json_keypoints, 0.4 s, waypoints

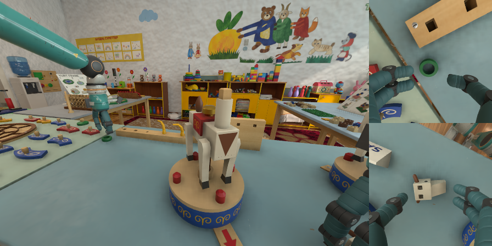R 372 -124 56, 0 0 -100, -59 81 0, 74, tips 0 -46 146, 12 45 147, -12 45 147. L 483 519 38, 0 -1 -100, -33 -94 1, 47, tips 0 33 129, 12 -32 131, -12 -31 130. Base. Head 25 19. Camera 185 40 239, 86 40 -33, 42 -91 0
{"right": {"points": [371.9, -124.1, 176.1, 399.8, -162.2, 56.2, 344.0, -86.5, 56.1], "thumb": [0.0, -46.3, 145.7], "index": [11.5, 44.8, 146.6], "middle": [-11.5, 44.8, 146.6]}, "left": {"points": [483.8, 520.0, 157.7, 472.2, 487.7, 37.9, 494.2, 551.1, 37.5], "thumb": [0.0, 32.7, 129.4], "index": [11.5, -31.6, 130.6], "middle": [-11.5, -31.5, 130.3]}, "base": [0.0, 0.0, 0.000], "head": [0.436, 0.336]}

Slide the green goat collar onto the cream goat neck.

{"right": {"points": [371.9, -124.3, 176.0, 399.7, -162.5, 56.1, 343.9, -86.6, 56.0], "thumb": [0.0, -46.8, 145.7], "index": [11.5, 45.6, 146.6], "middle": [-11.5, 45.6, 146.6]}, "left": {"points": [482.8, 521.7, 140.3, 472.1, 489.7, 20.4, 494.6, 553.0, 20.3], "thumb": [0.0, 32.7, 129.3], "index": [11.5, -31.3, 130.8], "middle": [-11.5, -30.9, 130.0]}, "base": [0.0, -0.1, 0.000]}
